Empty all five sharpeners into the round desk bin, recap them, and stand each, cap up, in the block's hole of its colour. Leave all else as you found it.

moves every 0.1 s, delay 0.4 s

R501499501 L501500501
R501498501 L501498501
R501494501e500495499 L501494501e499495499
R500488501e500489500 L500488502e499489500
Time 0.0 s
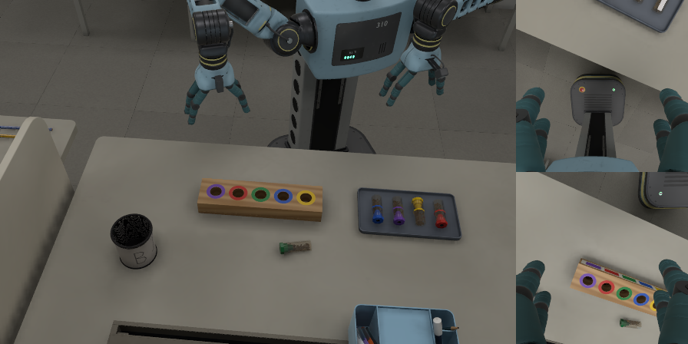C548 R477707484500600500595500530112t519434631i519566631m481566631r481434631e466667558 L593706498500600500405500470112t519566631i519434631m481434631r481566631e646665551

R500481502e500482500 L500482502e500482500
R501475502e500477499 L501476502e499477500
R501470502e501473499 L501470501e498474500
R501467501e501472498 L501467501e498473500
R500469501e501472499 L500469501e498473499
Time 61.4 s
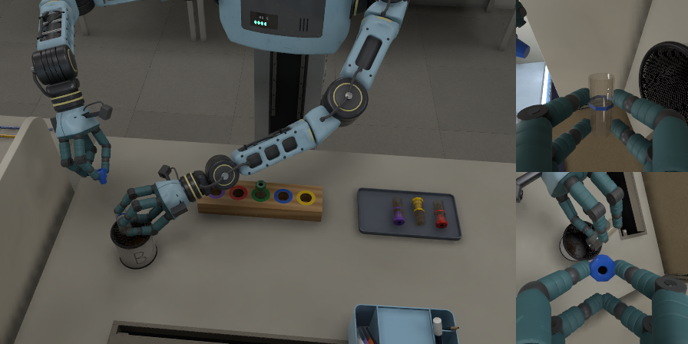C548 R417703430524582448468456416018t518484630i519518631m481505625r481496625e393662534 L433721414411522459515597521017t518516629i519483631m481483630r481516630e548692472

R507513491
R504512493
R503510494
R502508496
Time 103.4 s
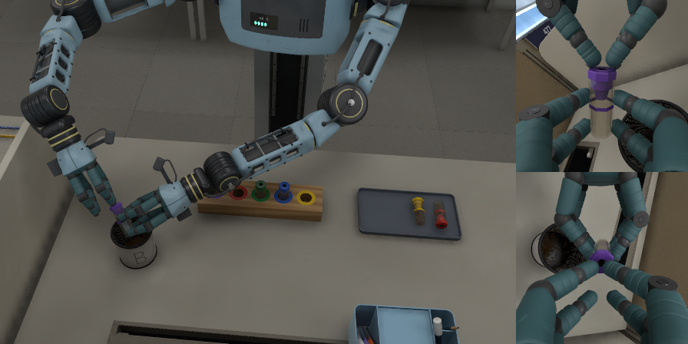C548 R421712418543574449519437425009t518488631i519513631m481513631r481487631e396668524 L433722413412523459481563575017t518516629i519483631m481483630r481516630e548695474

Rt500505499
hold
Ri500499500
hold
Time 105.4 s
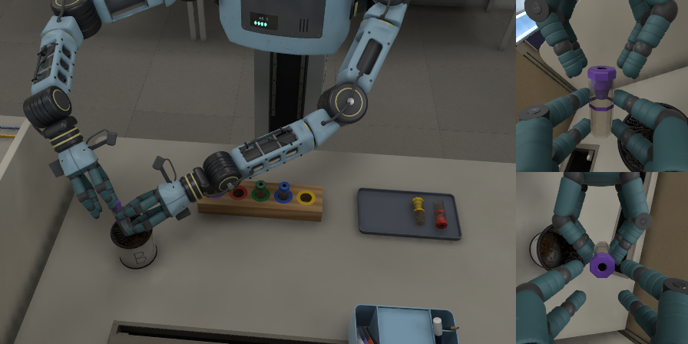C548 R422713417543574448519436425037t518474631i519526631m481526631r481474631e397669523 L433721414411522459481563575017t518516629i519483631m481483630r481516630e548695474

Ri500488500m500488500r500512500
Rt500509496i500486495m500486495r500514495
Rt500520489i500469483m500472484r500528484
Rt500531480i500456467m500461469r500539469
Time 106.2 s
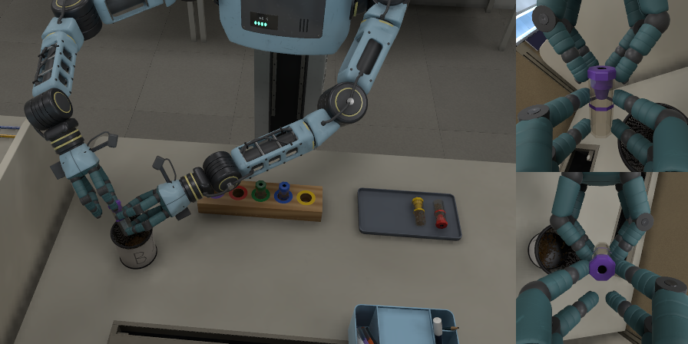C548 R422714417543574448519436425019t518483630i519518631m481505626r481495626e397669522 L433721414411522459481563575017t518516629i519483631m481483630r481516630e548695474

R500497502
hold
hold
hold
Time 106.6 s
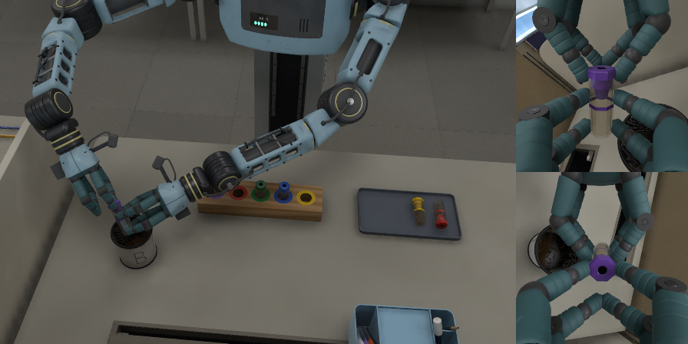C548 R422714417543574448519436425018t518483630i519518631m481505625r481495625e397669523 L433721414411522459481563575017t518516629i519483631m481483630r481516630e547695474

hold
hold
hold
hold
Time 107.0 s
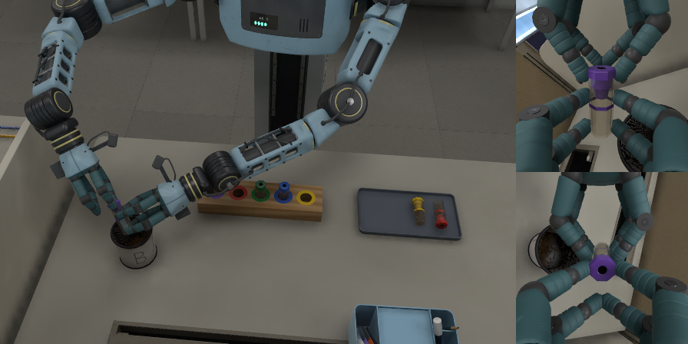C548 R422714417543574448519436425018t518483630i519518631m481505625r481495625e397669523 L433721414411522459481563575017t518516629i519483631m481483630r481516630e547695474

hold
hold
hold
hold
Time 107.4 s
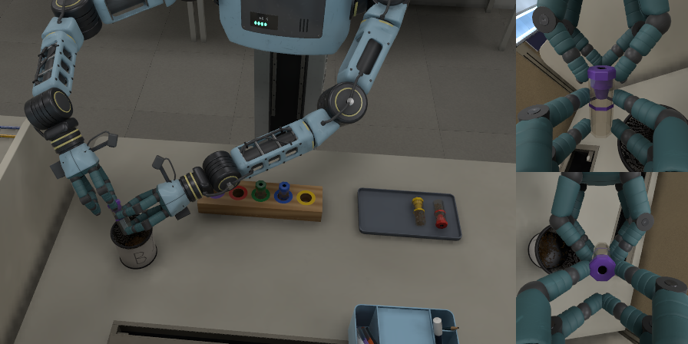C548 R422714417543574448519436425018t518483630i519518631m481505625r481495625e397669523 L433721414411522459481563575017t518516629i519483631m481483630r481516630e547695474

Rt500532481i500454462
hold
hold
hold
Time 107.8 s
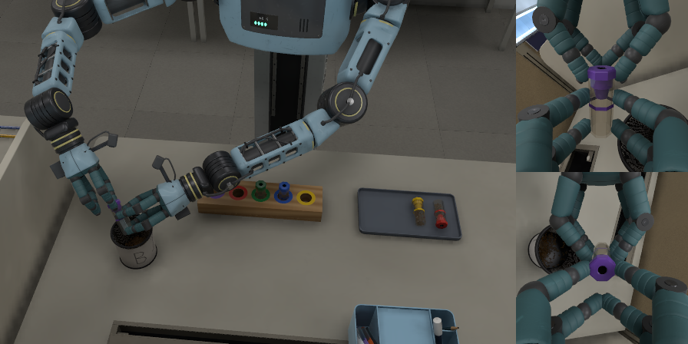C548 R422714417543574448519436425018t518483630i519518631m481505625r481495625e397669523 L433721414411522459481563575017t518516629i519483631m481483630r481516630e547695474

hold
hold
hold
hold
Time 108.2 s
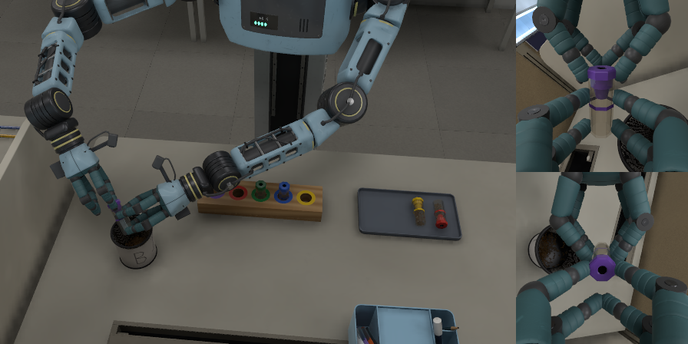C548 R422714417543574448519436425018t518483630i519517631m481505625r481495625e397669523 L433721414411522459481563575017t518516629i519483631m481483630r481516630e547695474

hold
hold
hold
hold
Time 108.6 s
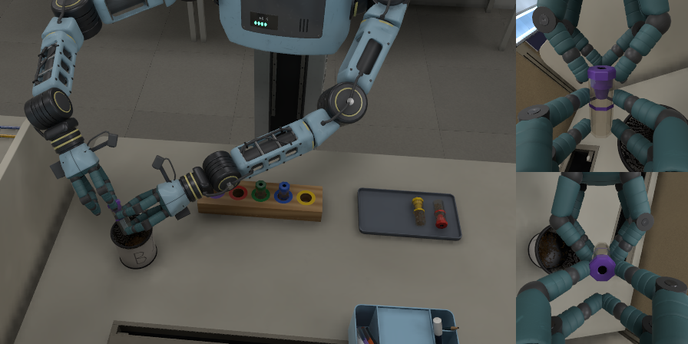C548 R422714417543574448519436425018t518483630i519517631m481505625r481495625e397669523 L433721414411522459481563575017t518516629i519483631m481483630r481516630e547695474

hold
hold
hold
hold
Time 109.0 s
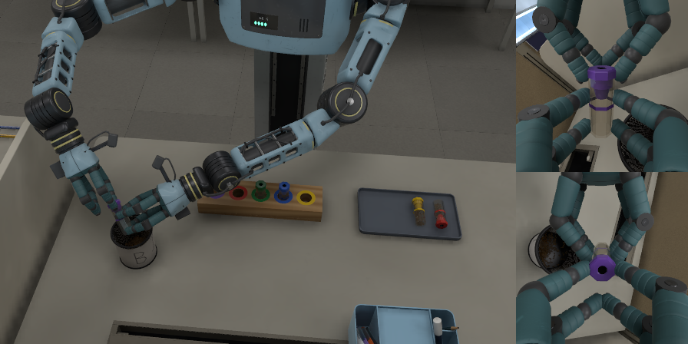C548 R422714417543574448519436425018t518483630i519517631m481505625r481495625e397669523 L433721414411522459481563575017t518516629i519483631m481483630r481516630e547695474

hold
hold
hold
Rt500531481i500454461
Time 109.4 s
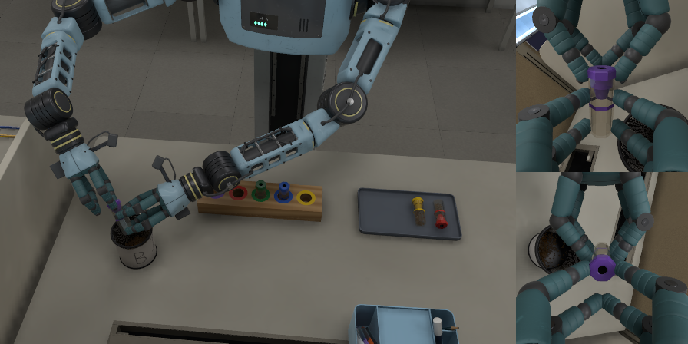C548 R422714417543574448519436425018t518483630i519517631m481505625r481495625e397669523 L433721414411522459481563575017t518516629i519483631m481483630r481516630e547695474

hold
hold
hold
hold
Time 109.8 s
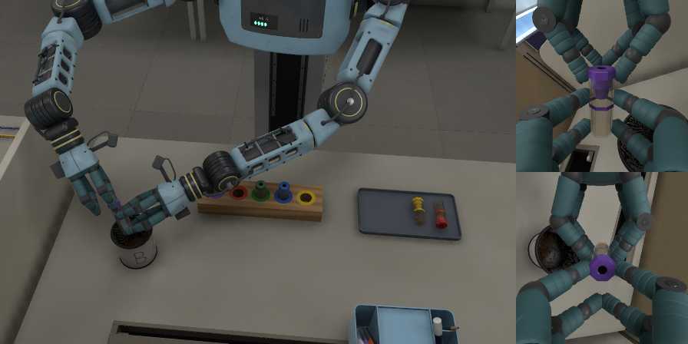C548 R422714417543574448519436425018t518483630i519517631m481505625r481495625e397669523 L433721414411522459481563575017t518516629i519483631m481483630r481516630e547695474

hold
hold
hold
hold
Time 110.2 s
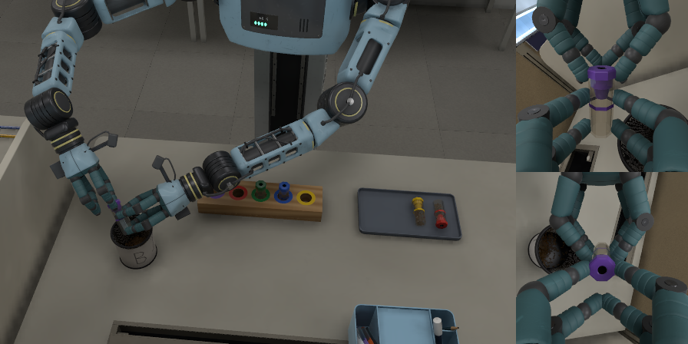C548 R422714417543574448519436425018t518483630i519517631m481505625r481495625e397669523 L433721414411522459481563575017t518516629i519483631m481483630r481516630e547695474

hold
hold
hold
hold
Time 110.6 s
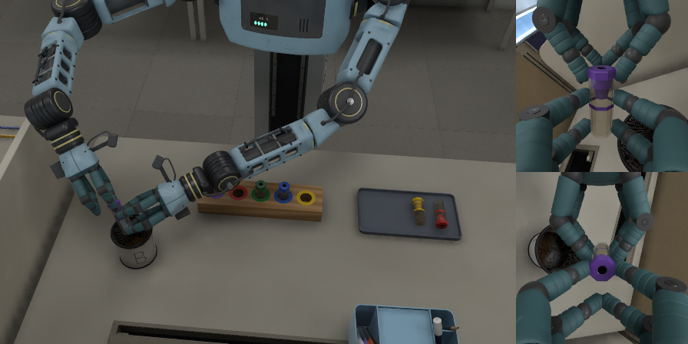C548 R422714417543574448519436425018t518483630i519517631m481505625r481495625e397669523 L433721414411522459481563575017t518516629i519483631m481483630r481516630e547695474

hold
hold
hold
Lt500480491i501532483m501531484r501470484
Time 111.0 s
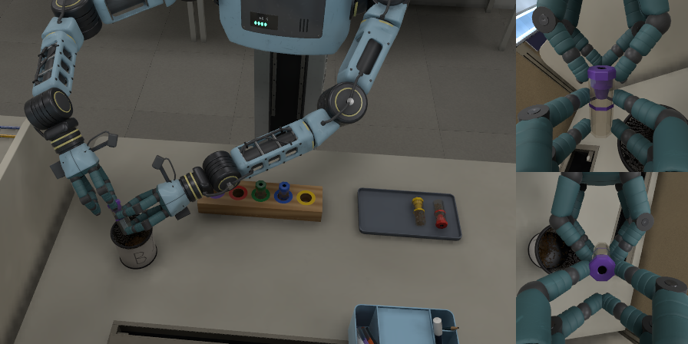C548 R422714417543574448519436425018t518483630i519517631m481505625r481495625e397669523 L433721414411522459481563575017t518516629i519483631m481483630r481516630e547695474

Lt500498499i500503499m500503499r500497499
Lt500502500i500498500m500498500r500502500
Lt500504500i500496500m500496500r500504500
Lt500509501i500490500m500491500r500509500
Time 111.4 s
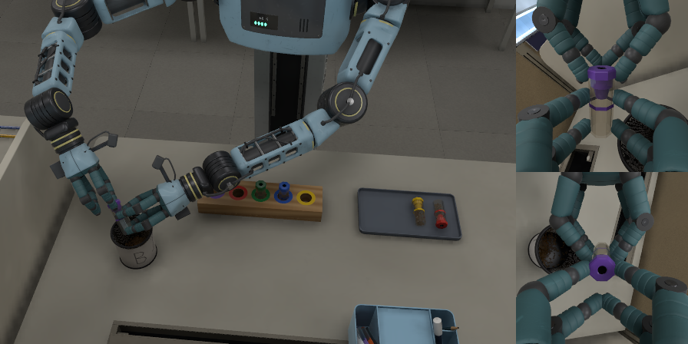C548 R422714417543574448519436425018t518483630i519517631m481505625r481495625e397669523 L433721414411522459481563575017t518516629i519483631m481483630r481516630e547695474

Lt500512501i500489499m500490500r500511500
Rt500531482i500454460 Lt500508501i500492499m500493500r500509500
Li500497500r500504501
hold
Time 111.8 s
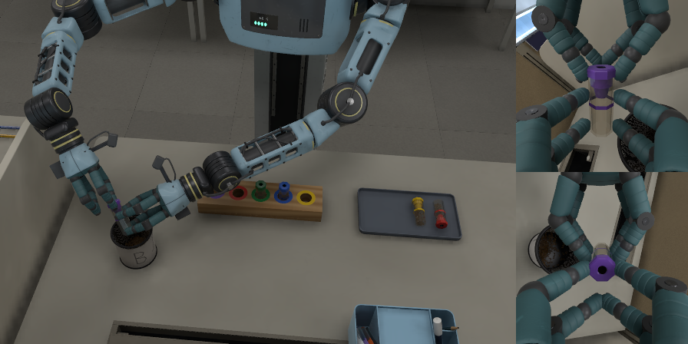C548 R422713417543574448519436425018t518483630i519517631m481505625r481495625e397669523 L433721414411522459481563575024t518520630i519479631m481479631r481520630e548695474

hold
L505498505
L514496509
R501498502 L529493514499501498500t501498500i500504499m500504499r500495499e533527507
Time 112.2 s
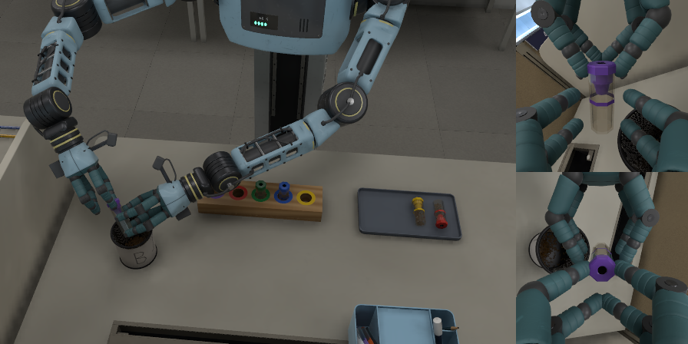C548 R422713418543574448519436425018t518483630i519517630m481505625r481495625e397669523 L433721414411522459481563575042t518529631i519470631m481471631r481529631e548695474

R500496503500499501500 L547491517497502492500t501486497i500522494m500522494r500477493e550529505
R502494506500497503500 L560491519495503486500t500498500i500505499m500504499r500495499e561522500
R505494510499495505500 L567494519493504482500t500484495i500524491m500524492r500476491e565510495
R510494515499492507500 L569497519492505480500t500504502i500493503m500492503r500509503
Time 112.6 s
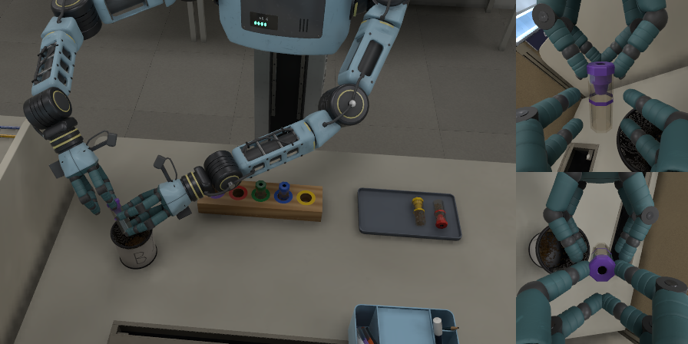C548 R422713417543574448519436425018t518483630i519517630m481505625r481495625e397669523 L435721415411522459481563575042t518529631i519471631m481471631r481529631e552700475

R516496520499489508500 L569500517492507479500i500492503m500492503
R520497522499488509500 L569503516493508478500
R523499523499487509500 L570505515493509478500
R524500523499486510500 L570505514494510478500
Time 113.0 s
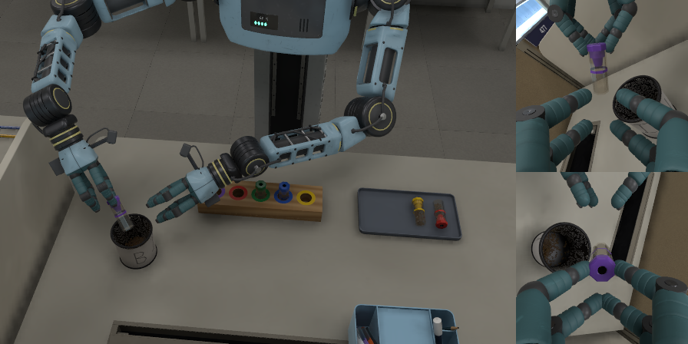C548 R423712419543575450524437426018t518483630i519517630m481505625r481495625e396668524 L454719421415534460494569572014t519518628i519487627m481487627r481512627e573706475

R526500523500486510500 L570506513495510478500r500501500
R526501523500486509500 L569507512495511478500
R525501522500485509500 L569507512495511478500
R525501522500485509500 L570507512496512479500
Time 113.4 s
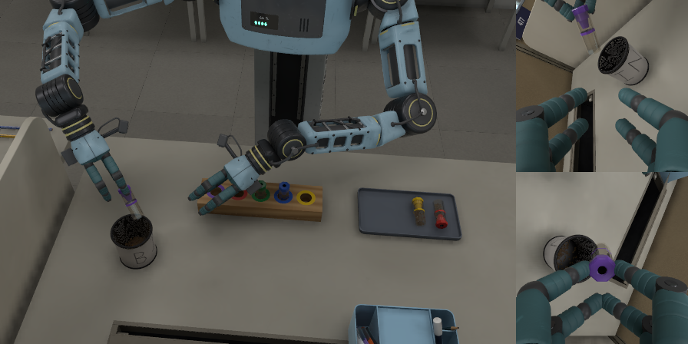C548 R429711426541579454540439432018t518483630i519517630m481505625r481495625e395667528 L477720426422550463517574565032t519524631i519476631m481476631r481524631e594700473

R525501522500485509500e499495501 L570507512497513479500
R526501522499485508500 L570507512497513479500
R526501522499485508500 L569507512498514479500e537469518
R525502522500485508500 L569508512498514480500e533469520
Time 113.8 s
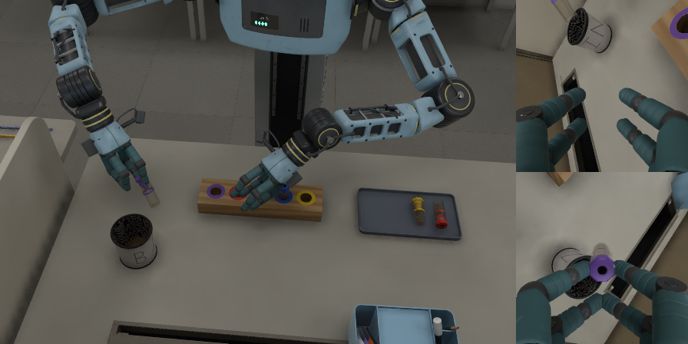C548 R437712434539583461557444440018t518483630i519517630m481505625r481495625e394666529 L500722429432566468542571556033t519525631i519476631m481476631r481524631e611690475

R525502522500485508500 L569507511499515480500
R525503522500485507500 L570507511500515481500
R525503522500484507500 L569507511500516481500
R525505521501484507500 L569507512501516481500
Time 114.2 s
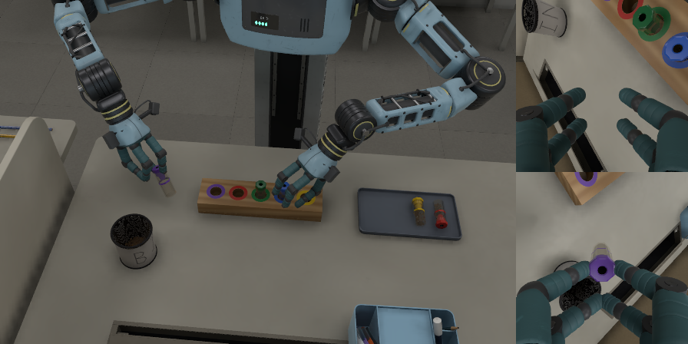C548 R445713441537587466572450452018t518483630i519517630m481505625r481495625e394665530 L523725433445579474565561546033t519525631i519476631m481476631r481524631e624680482

R526506520501484507500t500531483i500454459 L569508512502516481500
R526509519501484506500 L569508512502516481500
R525512517500484506500 L569508511503516482500
R523515515500485506500 L569509512504517482500
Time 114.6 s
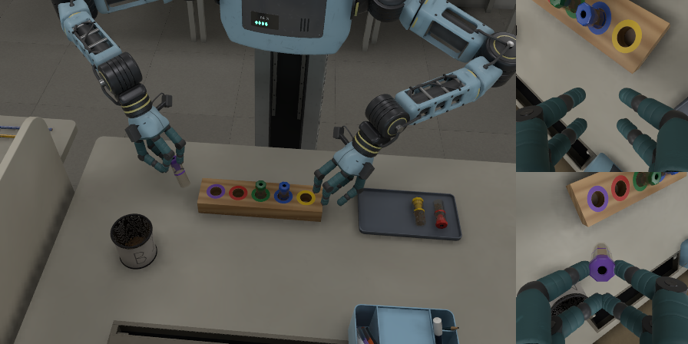C548 R453714448535590472583457465018t518483630i519517630m481505625r481495625e394665528 L546728437459589481583545532033t519525631i519476631m481476631r481524631e633671491

R520518511501485505500 L569510512504517483500
R517519507501488504500 L567512511505517483500
R513521502501492502500 L563515510505516484500
R509519500500496501500 L552517509505514486500
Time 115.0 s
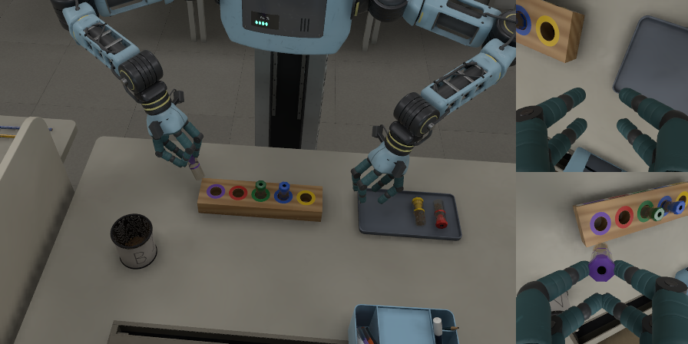C548 R462717454532592479591464481018t518483630i519517630m481505625r481495625e396666524 L569731440475596488595526516033t519525631i519476631m481476631r481524631e639665499

R506515499 L535519507504511490500
R503509499 L518516504503507493500
R501505500 L507510502
hold
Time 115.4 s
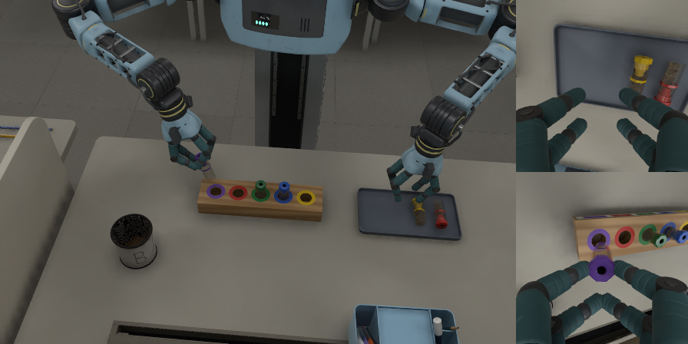C548 R467724456530594484595468493018t518483630i519517630m481505625r481495625e398669520 L591735444492600496600508498033t519525631i519476631m481476631r481524631e641661505

hold
hold
hold
hold
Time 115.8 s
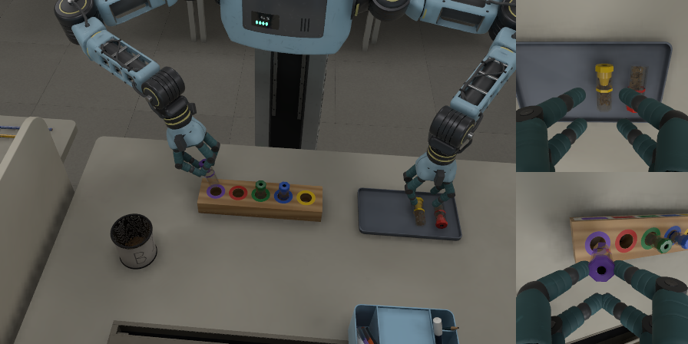C548 R469727456530594484595468494018t518483630i519517630m481505625r481495625e399670519 L598740445499600500599501490033t519525631i519476631m481476631r481524631e641662504

L499500501
R498500501 L498500500
hold
L498500500
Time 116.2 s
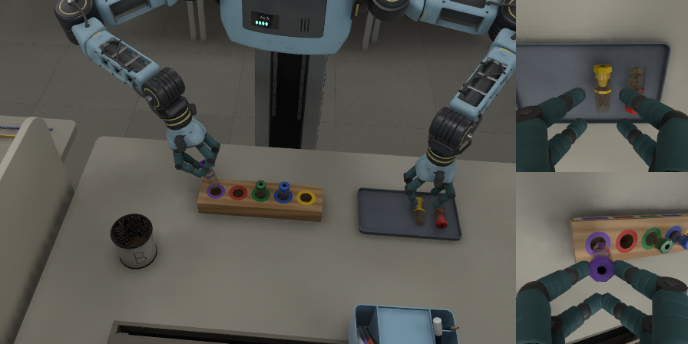C548 R469727456530594484595468494018t518483630i519517630m481505625r481495625e399670519 L598740445500600500599500490033t519525631i519476631m481476631r481524631e641662504

hold
hold
hold
hold
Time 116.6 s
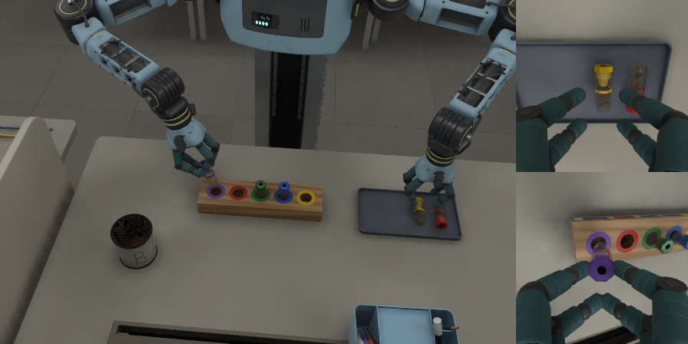C548 R468728456531594484595468494018t518483630i519517630m481505625r481495625e399670519 L598740445500600500599500490033t519525631i519476631m481476631r481524631e641662504

hold
hold
hold
hold
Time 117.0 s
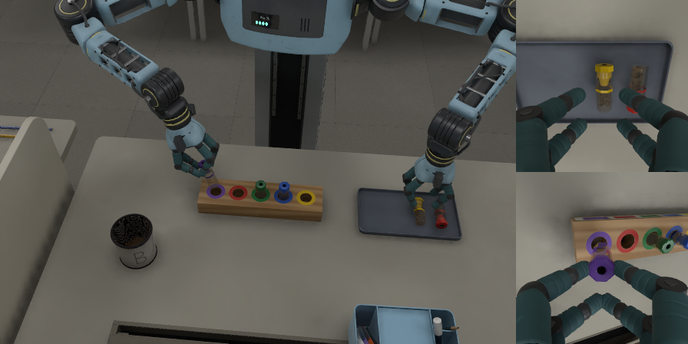C548 R468728456530594484595468494018t518483630i519517630m481505625r481495625e399670519 L597740445500600500599500490033t519525631i519476631m481476631r481524631e641662504

hold
hold
hold
hold
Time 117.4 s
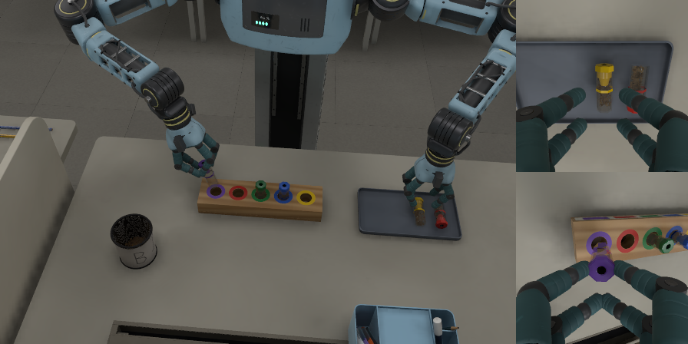C548 R468728456530594484595468494018t518483630i519517630m481505625r481495625e399670519 L597740445500600500599500490033t519525631i519476631m481476631r481524631e641662504

hold
hold
hold
hold
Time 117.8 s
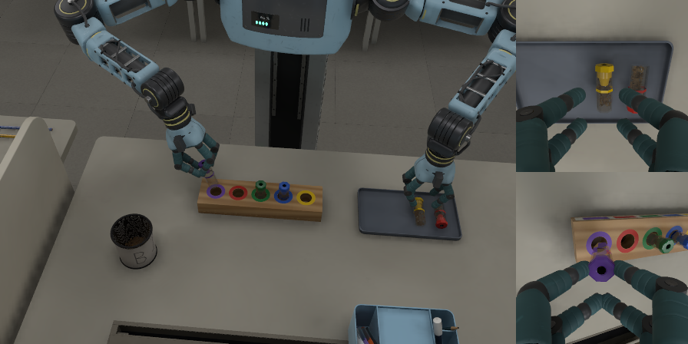C548 R468728456530594484595468494018t518483630i519517630m481505625r481495625e399670519 L597740445500600500599500490033t519525631i519476631m481476631r481524631e641662504

hold
hold
hold
R503507500501500500500 L501509498
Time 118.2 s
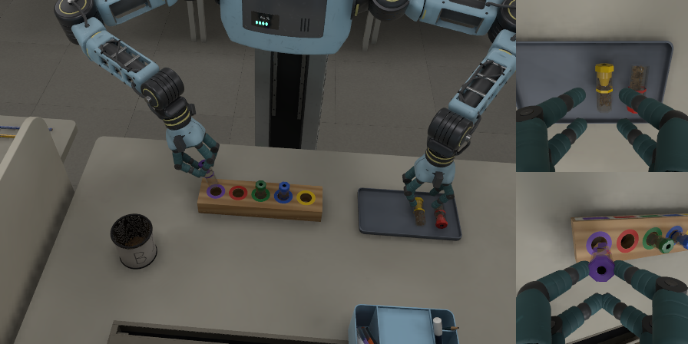C548 R468728456530594484595468494018t518483630i519517630m481505625r481495625e399670519 L597740445500600500599500490033t519525631i519476631m481476631r481524631e641662504

R505513498 L502519496500499500500
R505515498502499500500 L502530496500498500500
R502512499 L502534497
R499507501 L501530499
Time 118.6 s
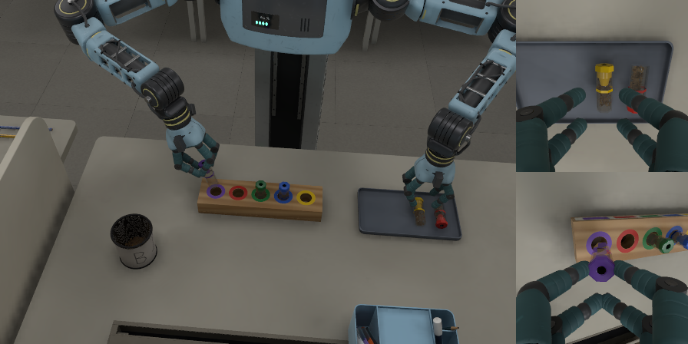C548 R468728456530594484595468494018t518483630i519517630m481505625r481495625e399670519 L597740445500600500599500490033t519525631i519476631m481476631r481524631e640663504

R497504503500500501500 L500522501t500494500i500507500m500506500r500494500
R500502501502500505500 L500512501t500488500i500513500m500512500r500488500
R505501499505500511500e513495476 Lt500487500m500512500r500488500
R510502495507500515500 Lt500495498i500508497m500508497r500492497
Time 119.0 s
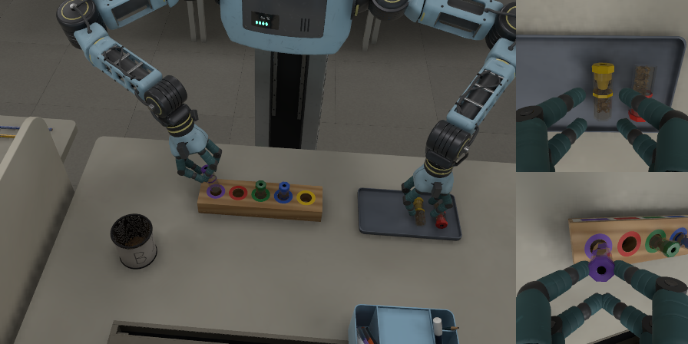C548 R470732455531594486595468494018t518483630i519517630m481505625r481495625e400672517 L598750443500600501600500491033t519525631i519476631m481476631r481524631e639667501

R512503494509500517500 Lt500483491i500528485m500527486r500474486
R512504494509501517500 Lt500471482i500543468m500543469r500458470
R511504495508501516500 Lt500466478i500548460m500547461r500453462
R508503497505500511500 Lm500547461
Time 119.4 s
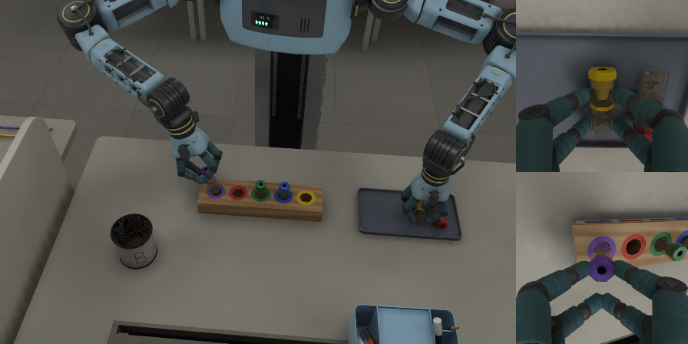C548 R470733455524596489597475493018t518483630i519517630m481505625r481495625e403671512 L598754443500600500600500491020t519518632i519482633m481481632r481518632e639668500

hold
Lt500467479i500548460m500547461r500453462
hold
hold
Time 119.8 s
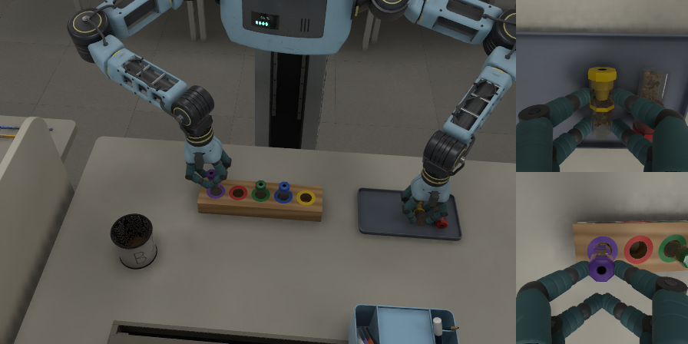C548 R473735453506600500599494491018t518483630i519517630m481505625r481495625e412670501 L598755443500600500600500491017t519516630i519483631m481483631r481516630e639668500

hold
hold
hold
hold
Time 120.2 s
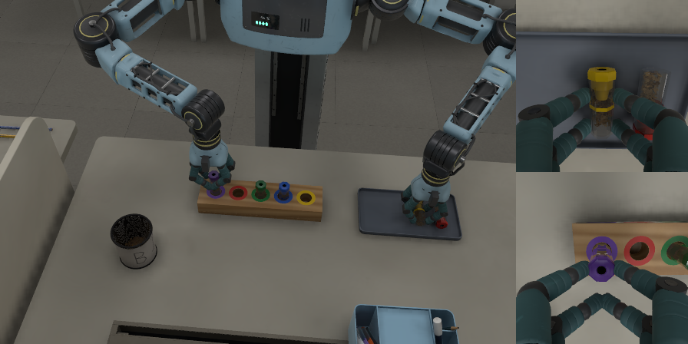C548 R474735452502600501600498491018t518483630i519517630m481505625r481495625e413670500 L598755443500600500600500491017t519516630i519483631m481483631r481516630e639668500

hold
hold
hold
hold
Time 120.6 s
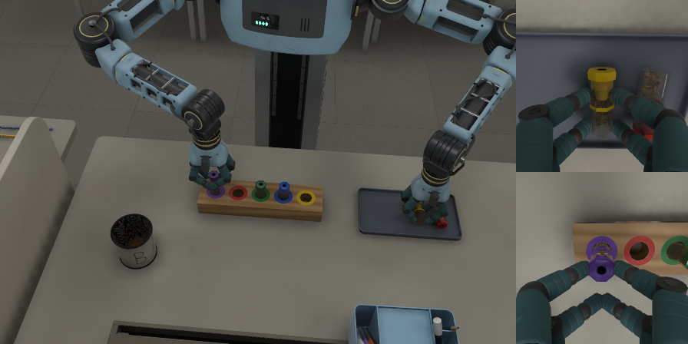C548 R474735452502600501600498491018t518483630i519517630m481505625r481495625e413670500 L598755443500600500600500491017t519516630i519483631m481483631r481516630e639668500

hold
hold
hold
hold
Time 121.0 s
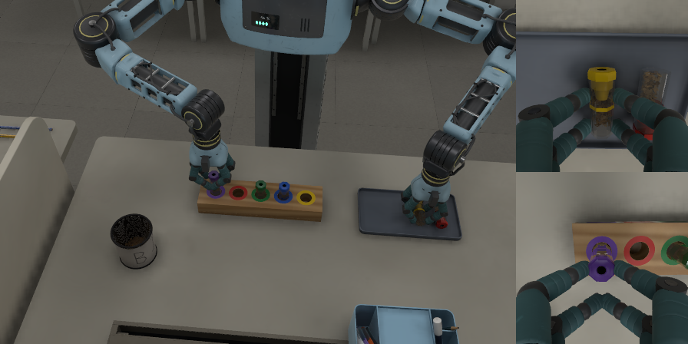C548 R474735452502600501600498491018t518483630i519517630m481505625r481495625e413670500 L598755443500600500600500491017t519516630i519483631m481483631r481516630e639668500

R500506501501500501500 L499491501
R501512501501500503500 L498480500501499500500
R501515501 L493463499504497504500
R501514501t500524488i499461472m500475481r500526481 L485452498508495507500
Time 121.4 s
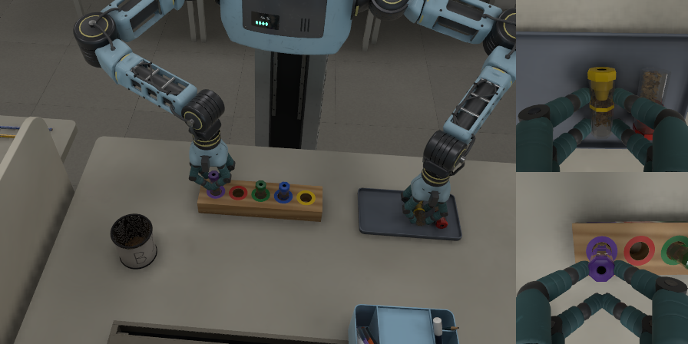C548 R474735452503600501600498491018t518483630i519517630m481505625r481495625e413670500 L598755443500600500600500491017t519516630i519483631m481483631r481516630e639668500

R500509501t500509497i500485493m500490495r500510495 L469451497509494511500
R499503501t500499500i500501500m500501500r500499500 L454457495510493513500
R499491501t500497500i500503500m500503500r500497500 L442468493508492514500e487509474
R499479501500501499500t500495500i500504500m500505500r500495500 L436476492507491515500e484514472
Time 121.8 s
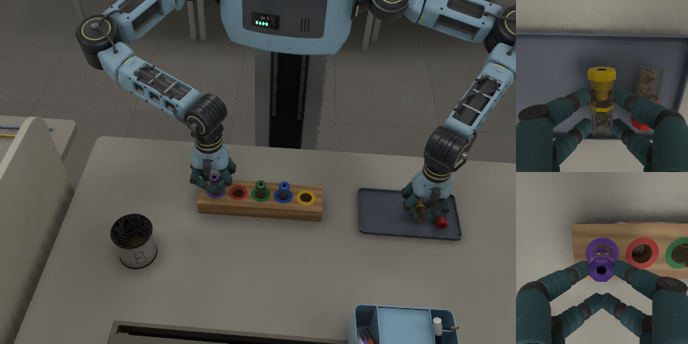C548 R474739452500600502600500491018t518483630i519517630m481505625r481495625e415672498 L597747443498600502600502493017t519516630i519483631m481483631r481516630e639666501

R497468500498506497500t500492500i500507500m500513503r500487503 L433484492505490515500e483515473
R494462499495511495500m500515504r500485504 L432489493504490516500e482517475
R488462497493514494500t500497501i500504501m500514504r500486504 L431492493502490516500e481516476
R482465495492516493500 L430493493501489516500
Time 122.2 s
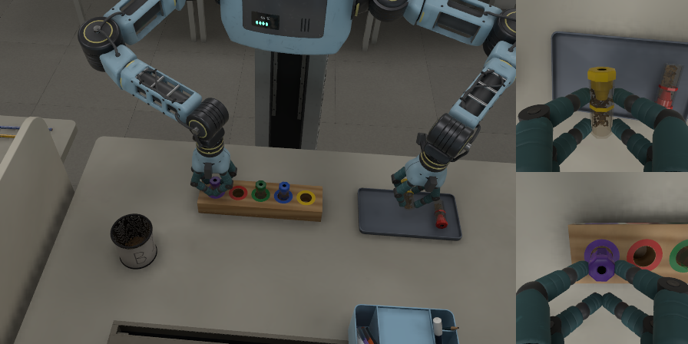C548 R474739452500600502600500491024t518480630i519520630m481507626r481493626e415672498 L582734441483598511599517503017t519516630i519483631m481483631r481516630e636668494

R477470493493516492500m500505501r500495501 L430493493500489516500
R474474491493516492500m500503501r500497501 L430493493499489516500
R471479490494516492500 L431494493498489516500
R470482489494516492500 L431494493497489516500
